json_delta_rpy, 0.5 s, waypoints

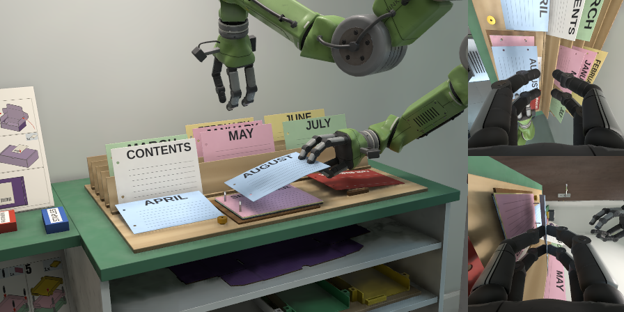R 398 122 913, 0 99 -13, 0 13 99, 0, tips 18 -5 145, 18 5 146, -18 6 146, -18 -4 146. L 439 287 1067, 32 -13 -94, 95 5 32, 18, tips 18 17 146, 18 -17 147, -18 -16 146, -18 17 146. Base. Camera -649 799 1257, 88 -41 -25, -43 -90 -3

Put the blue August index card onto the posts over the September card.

{"right": {"position": {"x": -2.2, "y": 9.6, "z": 0.2}, "rotation": {"roll": -0.8, "pitch": 0.0, "yaw": 0.0}, "thumb": {"thumb_x": 0.6, "thumb_y": 28.4, "thumb_z": -20.4}, "index": {"index_x": 0.0, "index_y": -43.0, "index_z": -37.0}, "middle": {"middle_x": 0.0, "middle_y": -43.9, "middle_z": -35.9}, "ring": {"ring_x": 0.0, "ring_y": 43.0, "ring_z": -36.0}}, "left": {"position": {"x": 0.1, "y": 0.3, "z": -0.1}, "thumb": {"thumb_x": 0.0, "thumb_y": 0.1, "thumb_z": 0.0}, "index": {"index_x": 0.0, "index_y": 0.1, "index_z": -0.1}, "middle": {"middle_x": 0.0, "middle_y": -0.6, "middle_z": -0.1}, "ring": {"ring_x": 0.0, "ring_y": 0.2, "ring_z": -0.1}}}
